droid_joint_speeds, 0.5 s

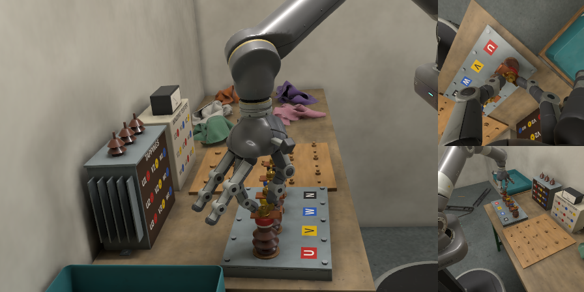R joints -44 54 -7 64 -15 73 -16, 592 460 155, 1 0 -100, 84 55 0, 21, tips 0 -23 176, 30 124 157, 0 21 178, -30 124 157. Torso joints 797. Camera 546 1253 573, 14 -93 -35, -99 -11 -10

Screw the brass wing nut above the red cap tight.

[-0.16, 0.04, -0.30, -0.01, 0.27, 0.04, 1.04, 0.86, 0.000, 0.005, 0.000, 0.000, 0.000, 0.000, 0.000, -0.005, -0.001, 0.000, 0.000, 0.000, 0.002]
